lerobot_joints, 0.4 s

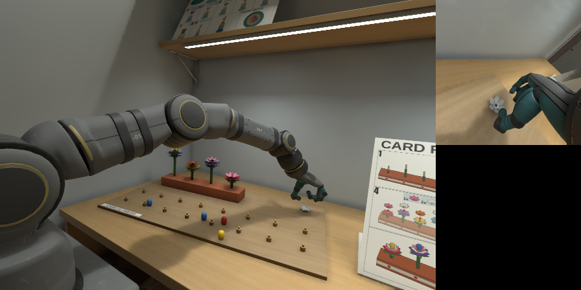R joints 7 68 -23 41 -1 40 57, 693 -219 45, 18 10 -98, 47 -88 0, 24, tips 13 14 90, 13 64 91, 5 36 62. Torso joints 497. Base. Camera -11 -340 314, 83 54 -16, 55 -83 5
{"j1.pos": 6.9, "j2.pos": 68.4, "j3.pos": -23.4, "j4.pos": 41.4, "j5.pos": -0.6, "j6.pos": 39.8, "j7.pos": 56.9, "grip.pos": 30, "thumb_x.pos": 13.3, "thumb_y.pos": 13.9, "thumb_z.pos": 90.2, "index_x.pos": 13.4, "index_y.pos": 64.2, "index_z.pos": 91.0, "middle_x.pos": 5.5, "middle_y.pos": 36.4, "middle_z.pos": 61.8, "t1.pos": 496.9, "forward.pos": 0.0, "left.pos": 0.0, "turn_left.pos": 0.0}

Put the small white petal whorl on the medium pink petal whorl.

{"j1.pos": 7.0, "j2.pos": 70.2, "j3.pos": -23.6, "j4.pos": 39.7, "j5.pos": -0.6, "j6.pos": 39.8, "j7.pos": 57.7, "grip.pos": 30, "thumb_x.pos": 13.4, "thumb_y.pos": 14.0, "thumb_z.pos": 90.2, "index_x.pos": 13.3, "index_y.pos": 64.3, "index_z.pos": 90.9, "middle_x.pos": 5.5, "middle_y.pos": 36.2, "middle_z.pos": 61.4, "t1.pos": 496.8, "forward.pos": 0.1, "left.pos": 0.0, "turn_left.pos": 0.0}
